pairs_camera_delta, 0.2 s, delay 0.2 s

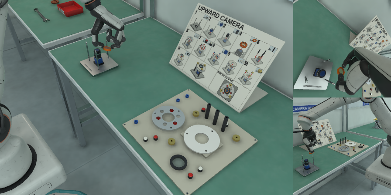R -172 -213 1129, -17 87 46, 94 0 35, 14, tips 24 41 154, 25 90 157, 9 63 94, -14 59 84, -30 58 76. Camera 720, 0 -73 -68

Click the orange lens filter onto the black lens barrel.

position x=-55 y=-24 z=+28 rotation rx=+8.8 ry=+17.1 rz=-3.9 grip=-14 thumb thumb_x=+0 thumb_y=+3 thumb_z=-1 index index_x=+0 index_y=-3 index_z=-1 middle middle_x=+0 middle_y=-1 middle_z=+1 ring ring_x=+0 ring_y=+0 ring_z=+0 little little_x=+1 little_y=+0 little_z=+1
